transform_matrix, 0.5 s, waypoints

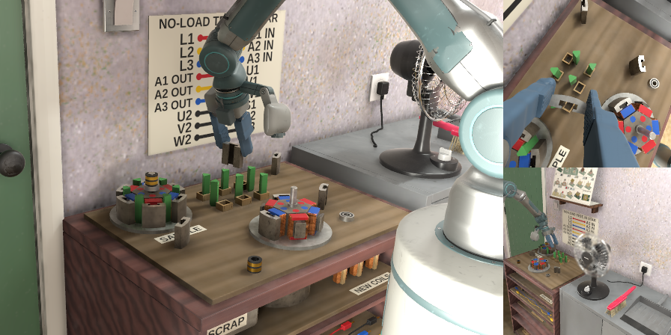R 632 -160 157, 5 -43 -90, -100 -9 -1, 47. Camera -204 929 604, 56 -75 -34, -79 -61 6
matrix: 0.073 -0.996 0.047 0.632 -0.897 -0.086 -0.433 -0.160 0.436 -0.010 -0.900 0.157; gripper: 0.047

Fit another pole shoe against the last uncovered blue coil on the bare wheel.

matrix: -0.450 -0.867 -0.213 0.524 -0.783 0.498 -0.374 -0.154 0.430 -0.002 -0.903 0.169; gripper: 0.037
